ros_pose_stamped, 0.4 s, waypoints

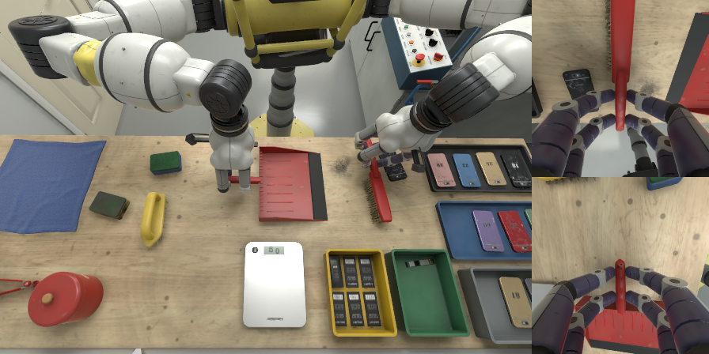R 659 -278 59, 13 -4 -99, -98 12 -13, 17, tips 29 -21 234, 29 22 234, -29 22 234, -29 -21 234. L 638 160 71, -16 -9 -98, -5 -99 10, 17, tips 29 21 233, 29 -22 234, -29 -21 234, -29 22 234. Camera 989 -240 784, -41 6 -91, 14 99 1
right_pose: {position: {x: 0.6591, y: -0.2782, z: 0.0594}, orientation: {x: -0.660, y: 0.748, z: -0.059, w: 0.034}}
right_gripper: {position: 0.0170}
right_thumb: {thumb_x: 0.0295, thumb_y: -0.0211, thumb_z: 0.2342}
right_index: {index_x: 0.0295, index_y: 0.0215, index_z: 0.2343}
right_middle: {middle_x: -0.0295, middle_y: 0.0215, middle_z: 0.2343}
right_ring: {ring_x: -0.0295, ring_y: -0.0211, ring_z: 0.2340}
left_pose: {position: {x: 0.6382, y: 0.1601, z: 0.0709}, orientation: {x: 0.995, y: -0.031, z: -0.081, w: 0.046}}
left_gripper: {position: 0.0175}
left_thumb: {thumb_x: 0.0295, thumb_y: 0.0212, thumb_z: 0.2335}
left_index: {index_x: 0.0295, index_y: -0.0219, index_z: 0.2339}
left_middle: {middle_x: -0.0295, middle_y: -0.0212, middle_z: 0.2342}
left_ring: {ring_x: -0.0295, ring_y: 0.0217, ring_z: 0.2338}

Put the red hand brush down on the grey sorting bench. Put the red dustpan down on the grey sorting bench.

right_pose: {position: {x: 0.6591, y: -0.2782, z: 0.0593}, orientation: {x: -0.660, y: 0.748, z: -0.059, w: 0.034}}
right_gripper: {position: 0.0427}
right_thumb: {thumb_x: 0.0294, thumb_y: -0.0347, thumb_z: 0.2344}
right_index: {index_x: 0.0295, index_y: 0.0352, index_z: 0.2346}
right_middle: {middle_x: -0.0295, middle_y: 0.0352, middle_z: 0.2345}
right_ring: {ring_x: -0.0295, ring_y: -0.0347, ring_z: 0.2342}
left_pose: {position: {x: 0.6380, y: 0.1598, z: 0.0717}, orientation: {x: 0.995, y: -0.032, z: -0.079, w: 0.046}}
left_gripper: {position: 0.0421}
left_thumb: {thumb_x: 0.0295, thumb_y: 0.0343, thumb_z: 0.2335}
left_index: {index_x: 0.0295, index_y: -0.0347, index_z: 0.2342}
left_middle: {middle_x: -0.0295, middle_y: -0.0349, middle_z: 0.2345}
left_ring: {ring_x: -0.0295, ring_y: 0.0342, ring_z: 0.2340}
